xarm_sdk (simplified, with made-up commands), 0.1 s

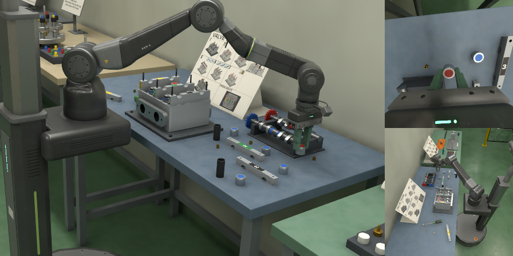R 549 -537 69, 0 0 -100, -100 3 0, 29. Base. Camera -647 -1530 695, 57 74 -36, 81 -59 5
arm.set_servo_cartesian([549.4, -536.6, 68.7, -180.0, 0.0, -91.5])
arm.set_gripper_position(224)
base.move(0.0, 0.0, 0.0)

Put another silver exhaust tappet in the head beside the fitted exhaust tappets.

arm.set_servo_cartesian([542.1, -500.1, 106.6, -180.1, 0.2, -91.5])
arm.set_gripper_position(1)
base.move(0.1, 0.2, 0.0)
